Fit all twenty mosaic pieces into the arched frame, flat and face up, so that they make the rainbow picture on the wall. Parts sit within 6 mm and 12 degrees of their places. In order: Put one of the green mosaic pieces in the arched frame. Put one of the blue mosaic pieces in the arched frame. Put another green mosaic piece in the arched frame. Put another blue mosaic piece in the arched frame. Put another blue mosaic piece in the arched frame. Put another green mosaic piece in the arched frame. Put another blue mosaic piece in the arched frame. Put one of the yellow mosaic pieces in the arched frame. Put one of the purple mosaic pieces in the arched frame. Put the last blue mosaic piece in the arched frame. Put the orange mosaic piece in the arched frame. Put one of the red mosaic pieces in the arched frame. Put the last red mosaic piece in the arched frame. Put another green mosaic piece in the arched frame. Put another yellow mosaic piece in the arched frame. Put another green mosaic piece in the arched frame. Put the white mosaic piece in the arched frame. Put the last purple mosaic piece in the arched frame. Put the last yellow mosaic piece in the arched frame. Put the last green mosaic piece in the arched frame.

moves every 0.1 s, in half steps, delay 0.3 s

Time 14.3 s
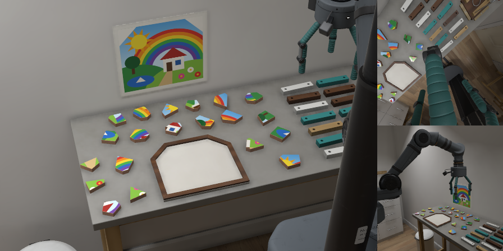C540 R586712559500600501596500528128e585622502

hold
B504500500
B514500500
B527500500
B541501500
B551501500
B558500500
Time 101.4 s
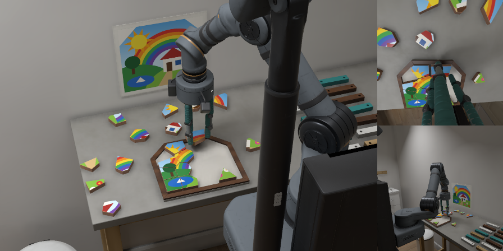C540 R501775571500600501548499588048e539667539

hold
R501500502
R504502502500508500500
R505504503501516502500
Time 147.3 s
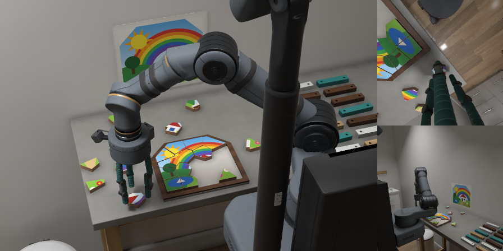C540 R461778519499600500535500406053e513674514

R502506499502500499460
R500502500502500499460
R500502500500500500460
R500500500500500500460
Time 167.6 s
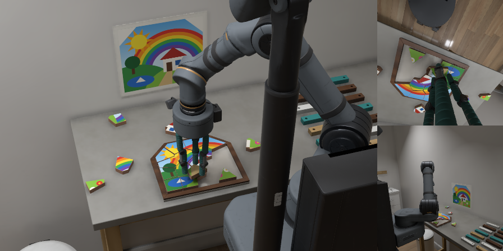C540 R499773536499600500486500401036e545663519

R502502499
R500500500501500502500
hold
hold
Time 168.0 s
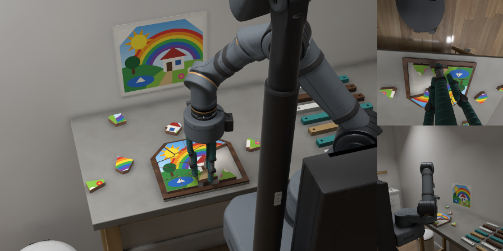C540 R506775534500600500456500410036e550665517

R500500500
hold
hold
R500500500
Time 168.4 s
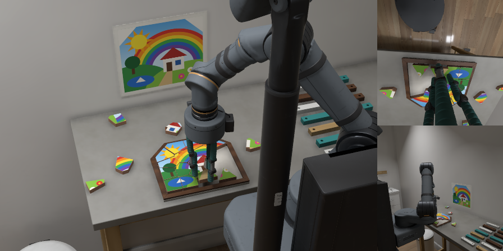C540 R507775534499600501456500410036e551665516

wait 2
R498502501
R500504503500502500500
R500506503500504500500
R501508502e500512497
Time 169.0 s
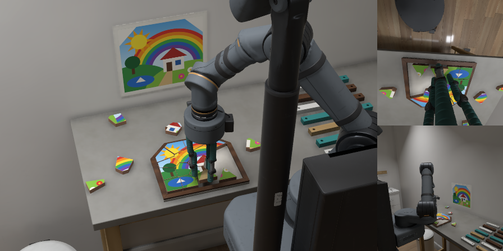C540 R506775534499600501456500410036e551665516

R500508500
R502508499
R500508500
R500510500
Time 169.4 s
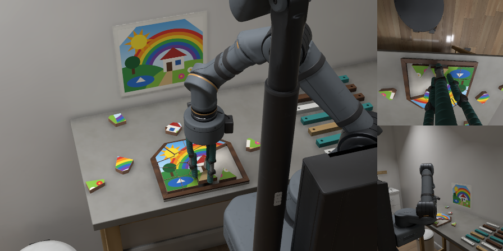C540 R507777535500600501454500411036e550666516

R499508498500500500508
hold
Re502508496
hold
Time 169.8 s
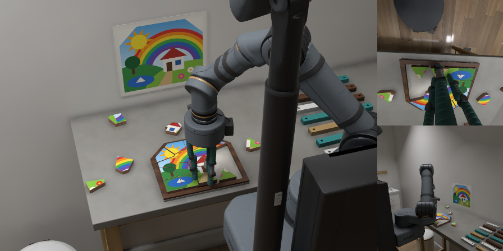C540 R507779535499600501454500411036e550668516

hold
hold
hold
hold
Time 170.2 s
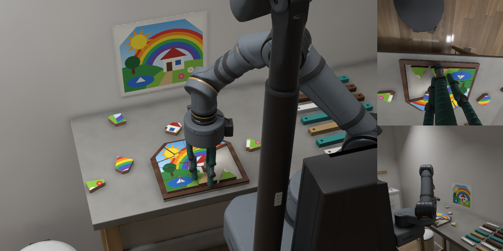C540 R506779535499600501454500411037e550669516

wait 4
R502500499
R503500500500500500510
R503500500500502500506
hold
hold
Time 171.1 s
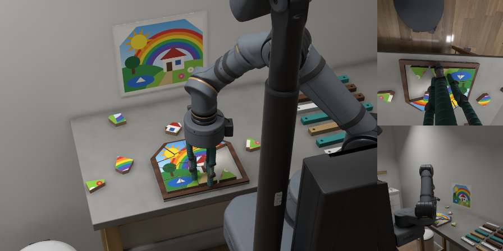C540 R506779535499600501454500411037e550669515

R500498500
R500488500
R500476500500498500500
R505468506500490500500
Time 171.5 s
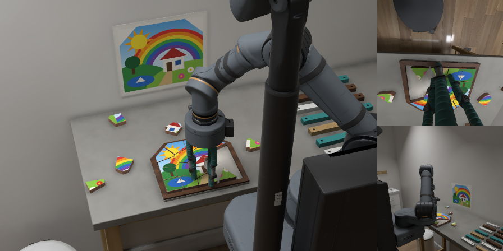C540 R507779535499600501454500411043e550669515

R512466514500480500500
R525474526499462498500
R537486537499446498500
R544496547500430500500
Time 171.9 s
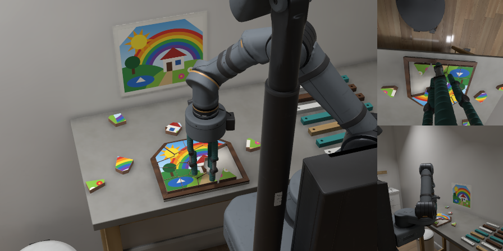C540 R507775535499600501456500410043e552666515

R549498553500420500500
R553500555500416500500
R553500557500416500500
R554500556502416499500
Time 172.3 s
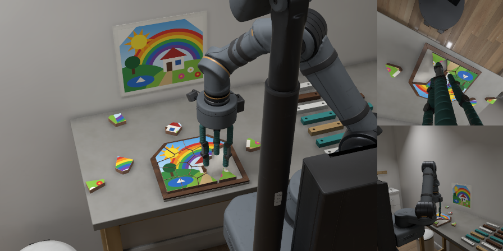C540 R514771542499600500493500400043e557663518

R553500555502416499500
R553506555502416499500
R551510556502416499500
R548520551502424499500
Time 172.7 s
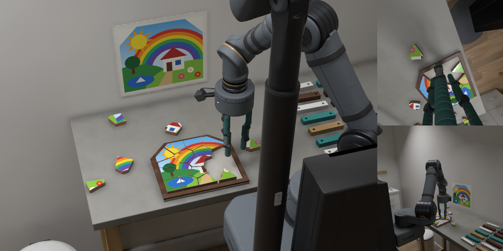C540 R528771556499600500560501420043e563662524

R540526542500436500500
R528526529500454500500
R519520518502472499500
R508510509502486499500
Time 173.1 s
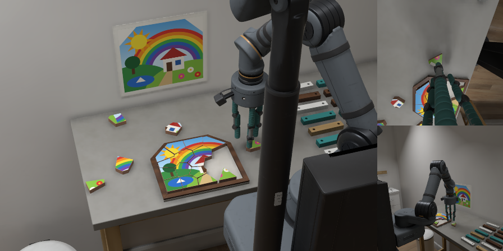C540 R539774567500600500594500466043e568662530

hold
hold
hold
R499508498
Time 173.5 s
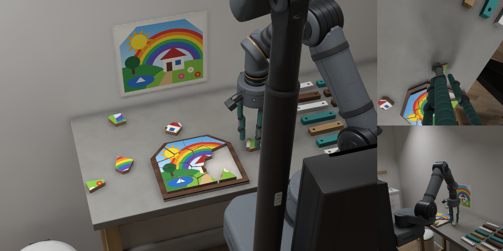C540 R542777571500600500599500484043e569665534

R499516498
R499520498
R500516500
R500512500
R500506500501500502460
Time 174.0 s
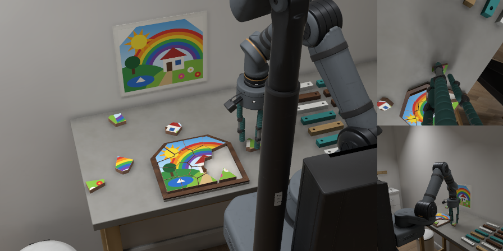C540 R542779571500600500599500484043e568666535

R500502500501500502460
R500500500500500500460
R500500500500500500463
hold
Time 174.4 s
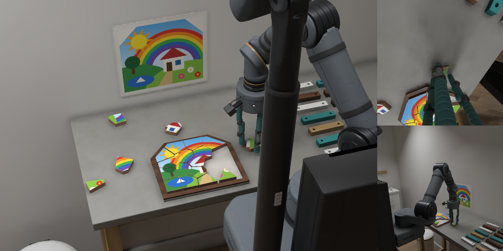C540 R542782571500600501599500484042e567667536

R500500500
hold
hold
R500498500
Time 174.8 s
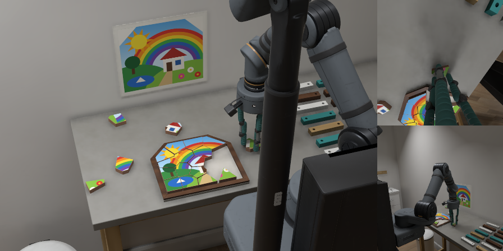C540 R542782571499600501599501484033e567667536

R500486500
R499472498
R496460495500506500500
R491456489500512500500
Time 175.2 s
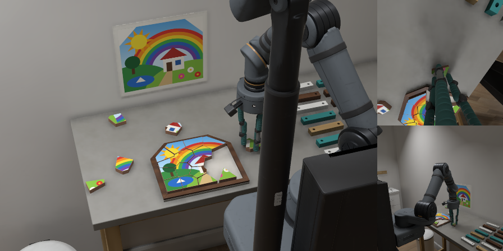C540 R542782571499600501599501484032e567667536

R478466474499528498500
R462482459499546498500
R446494444500562500500e477498470
R438500432500574500500e471500467
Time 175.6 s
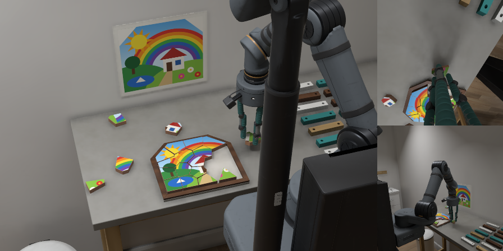C540 R541774570499600501598501480032e569663532

R434502425498582501500e468504467
R433506426498582501500
R439512433498574501500
R449514444498564501500
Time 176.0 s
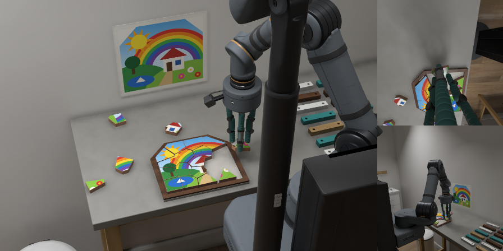C540 R530772558500600501580501440032e565661526

R463512461498546501500
R479508476500528503500
R491506489498514501500
hold
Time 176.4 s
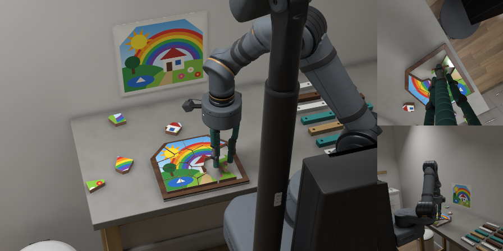C540 R517774544500600501537501407032e557663520

R500500500500502500500
hold
hold
hold
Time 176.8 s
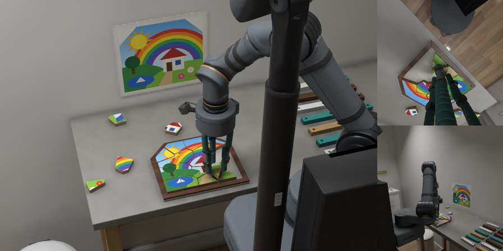C540 R514775540499600500524500403032e555664519

R500502503
R500506503
R498510501
R500510500
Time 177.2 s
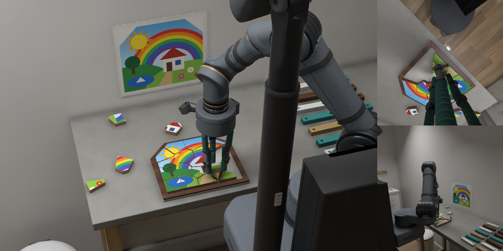C540 R514775540499600500524501403032e555664519

R500508500
R500508497
R500508497
R500508500500500500508
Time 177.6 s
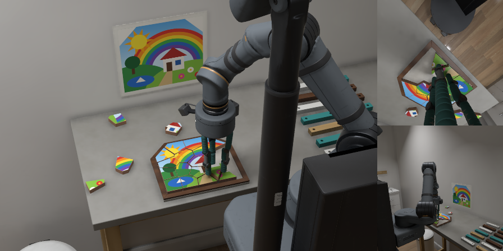C540 R513777541499600500524500403032e554665519

hold
R500502500
hold
hold
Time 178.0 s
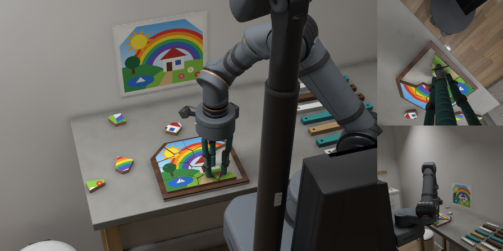C540 R514779540500600500524500403033e553665519

hold
R500500500500500500510
R500500500500500500506
hold
